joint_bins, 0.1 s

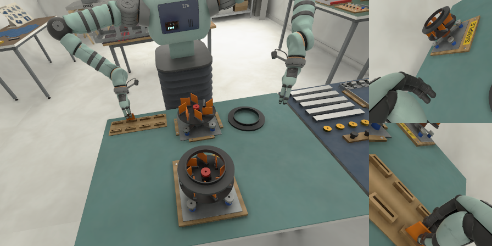R joints 63 84 -118 131 7 -59 132, 316 -326 46, 0 0 -100, 100 -1 0, 1, tips 13 32 105, 21 46 106, 5 46 106. L joints 98 75 -125 94 -64 16 162, 530 330 174, 0 0 -100, -87 50 0, 46, tips 13 -10 104, 20 -68 105, 6 -69 105. Torso joints 315. Base. Camera 1099 -88 644, -74 3 -67, 13 99 -10

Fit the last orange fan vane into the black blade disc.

128 129 128 128 128 128 127 0 128 129 127 127 128 127 128 129 127 128 128 128 128 128 128 128 146 128 128 128 128 128 128 128 128 128 128 128 128 128
